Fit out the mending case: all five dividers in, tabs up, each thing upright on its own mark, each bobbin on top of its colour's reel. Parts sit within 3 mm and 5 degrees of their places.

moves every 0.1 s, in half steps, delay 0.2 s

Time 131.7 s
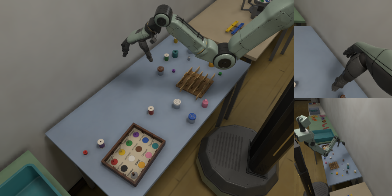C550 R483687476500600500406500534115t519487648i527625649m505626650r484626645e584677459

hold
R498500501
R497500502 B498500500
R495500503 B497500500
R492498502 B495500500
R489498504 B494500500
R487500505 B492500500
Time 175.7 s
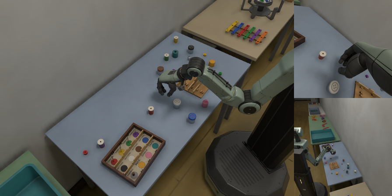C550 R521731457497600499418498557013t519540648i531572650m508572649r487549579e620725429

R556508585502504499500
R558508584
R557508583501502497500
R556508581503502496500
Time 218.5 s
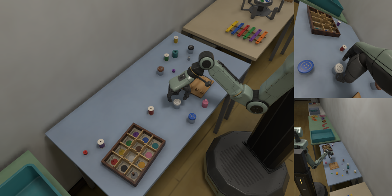C550 R534737447499600500401499486037t519518649i520594650m508552590r487548580e630728430

hold
hold
R498514501t500502500i500498500
R496526500499502498500t500506500i500495500
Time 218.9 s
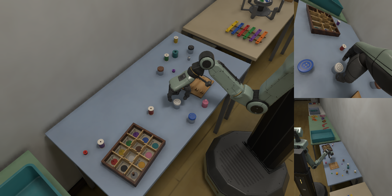C550 R534737447499600500401499486037t519518649i520594650m508552590r487548580e630728430

R497526499
R500516500i500495500
R502508499t500504500i500495500
Ri500495500
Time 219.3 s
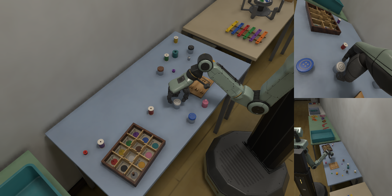C550 R533742447500600500401500487029t519523649i520590650m508552590r487548580e632728429

R500500500t500503500i500495500
Rt500504500i500495500
Rt500504500i500495500
Rt500504500i500494500
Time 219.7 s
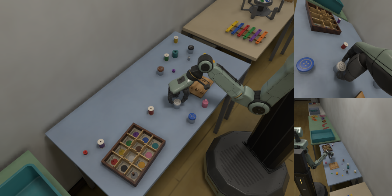C550 R533743447500600500401500487023t519526649i520584650m508552590r487548580e632728429

R499498498t500501499i500497499
R492484490t500505499i501494498m500500498r500500498
R483470477t501509498i502491497m500499496r500500496
R464468456t501511498i501491498
R448472435500498500500m500500496r500500496
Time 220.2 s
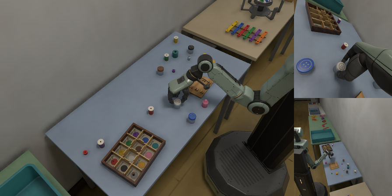C550 R532740446500600500401500487021t519527648i520581650m508552589r487549579e629727430

R437478423m500500496r500500497
R432482419500498500500m500500496r500500497
R433484416m500500496r500501497
R434486418499498503500
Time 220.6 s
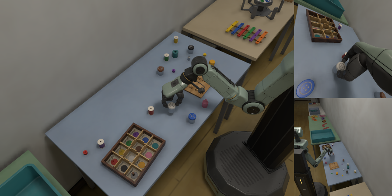C550 R520735431501600500401501486019t520528648i520581650m508552584r487549574e618724427

R434486418499498503500m500500496r500501497
R434486418
R433486416498498501500m500501497r500501497
R433488416
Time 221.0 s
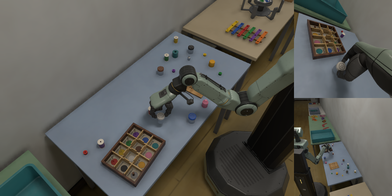C550 R506732413501600500401501485019t520528648i520581650m508552579r487550570e606719421

R434486418499498503500
R434486418m500501498r500501499
R432486419501498502500
R433488420
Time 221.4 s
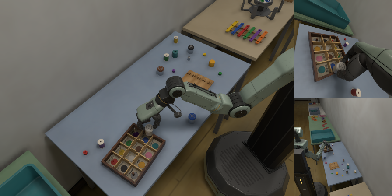C550 R489728392501600500401501483020t520528648i520581650m508553577r487551568e593711413

R438494425498498501500
R444502433
R460512453
R479520475
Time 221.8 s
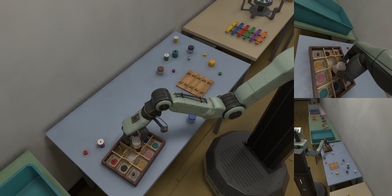C550 R477727377502600500402502482020t520528648i520581650m508554575r487551567e582700404

R492516490
R497506499499500503500
hold
hold
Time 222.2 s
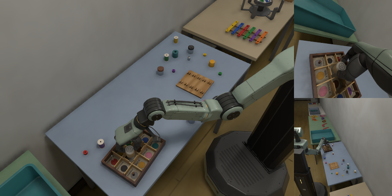C550 R473730371501600500402501482020t520528648i520581650m508554575r487551567e581698402

hold
R499516503
R499534503499500498500
R498542501
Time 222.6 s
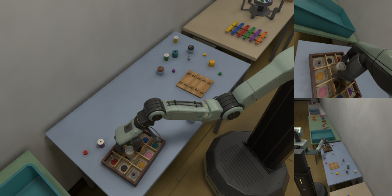C550 R473730371500600500402500482020t520528648i520581650m508554575r487551567e581699403

R497538499
R500526500
R503514501
R500506500
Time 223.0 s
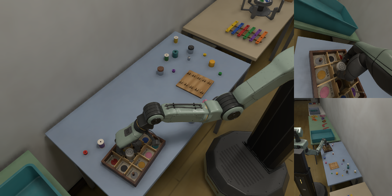C550 R472739372502600499402501482020t520528648i520581650m508554575r487551567e582700403

R500504500
R500502500
hold
hold
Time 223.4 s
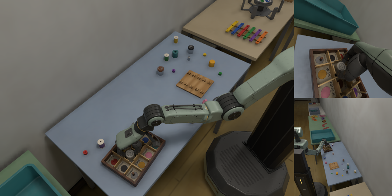C550 R472741372501600499402501482020t520528648i520581650m508554575r487551567e582700403

Rt500505499i501495499
Rt500499500i500499500
Ri500501500
Rt500499500
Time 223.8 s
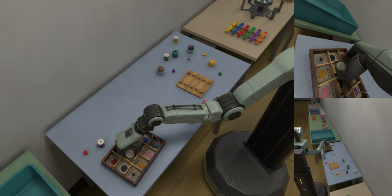C550 R472741372501600499402501482021t520528648i520582650m508554575r487551567e582700403

Ri500501500
R500498500t500499500i500501500
R500490500t500495500i500506500m500500501r500500501
R503478501t500489500i500511500m500499506r500498506
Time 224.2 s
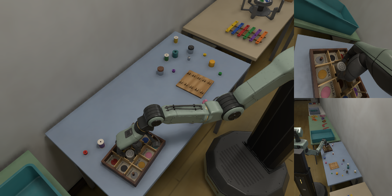C550 R472741372501600499402501482023t520527648i520583650m508554575r487551567e582700403

R507468505t500491500m500498509r500499506
R517466511t500495500m500498509r500499506
R542476527500502500500m500500507r500499506
R564490542502506499500m500501505r500499505
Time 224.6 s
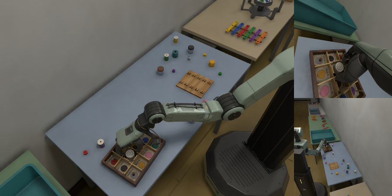C550 R475734374501600499402500482037t520517648i520594650m508551585r487550574e583701404

R579500552502506499500r500499504
R586504555500506500500m500500502
R587508557499506498500
R587508557501506497500r500500501
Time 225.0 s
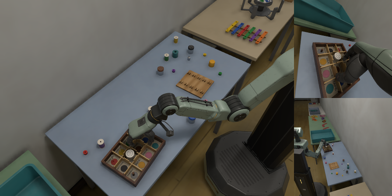C550 R490733383500600499401500486037t520517648i520594650m508552589r487549579e596713409

R587506557501506497500
R586506555501506497500
R587506557501506497500
R587508557502506499500
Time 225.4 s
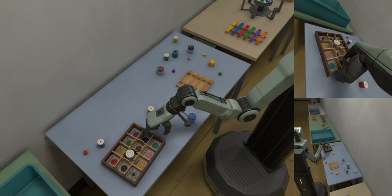C550 R509735396500600499400500491037t520517648i520594650m508552589r487549580e612722415

R587508557502508499500
R587506555501508497500
R588506556501506497500
R586508555501506497500
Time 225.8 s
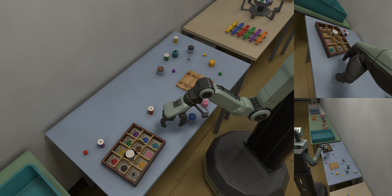C550 R528736408499600499400499496037t520517648i520594650m508552589r487549580e629728420

R579508552501506497500
R572506547502506499500
R554504536
R536504524501502497500
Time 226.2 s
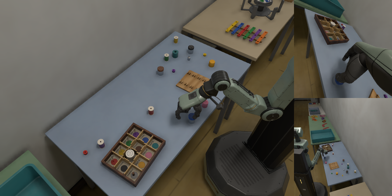C550 R547737421499600500400499501037t520517648i520594650m508552589r487549580e646730422

R518502513
hold
hold
hold
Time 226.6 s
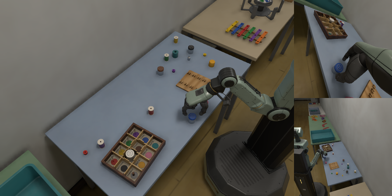C550 R551737423500600500400500502037t520517648i520594650m508552589r487549580e651730421

R501510502t500502500i500499500
R502520503t500505500i500495500
R502524503
R501522502t500504500i500495500
